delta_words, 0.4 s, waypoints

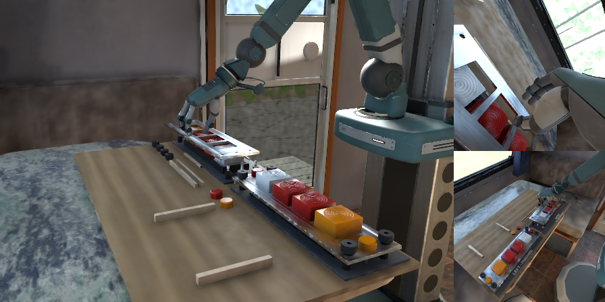R -76 266 1037, -23 96 18, -85 -10 -51, 33, tips 16 22 124, 24 70 125, 7 70 125. Base. Camera 681, 0 30 95, 100 0 0

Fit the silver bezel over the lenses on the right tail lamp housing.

R right 15 up 12 away 15 cw 1 close 3t499502500i500500500m500501500 B500500500
